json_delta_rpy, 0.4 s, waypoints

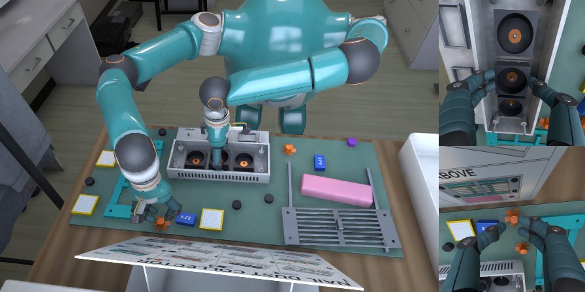R 634 -278 860, -1 0 -100, -4 -100 0, 19, tips 0 -18 145, 12 18 146, -12 17 146. L 434 -159 846, -4 0 -100, 100 2 -4, 49, tips 0 33 145, 12 -33 146, -12 -33 146. Base. Camera 966 -76 1519, -64 -10 -76, -11 99 -3

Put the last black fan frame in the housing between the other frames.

{"right": {"thumb": {"thumb_x": 0.0, "thumb_y": -0.3, "thumb_z": 0.1}, "index": {"index_x": 0.0, "index_y": 0.4, "index_z": 0.1}, "middle": {"middle_x": 0.0, "middle_y": 0.4, "middle_z": 0.1}}, "left": {"position": {"x": -0.1, "y": 0.2, "z": 0.7}, "grip": 0.41, "thumb": {"thumb_x": 0.0, "thumb_y": 2.3, "thumb_z": 0.1}, "index": {"index_x": 0.0, "index_y": -2.2, "index_z": 0.0}, "middle": {"middle_x": 0.0, "middle_y": -2.2, "middle_z": 0.1}}, "base": {"forward": -0.1, "left": 0.0, "turn_left": 0.0}}
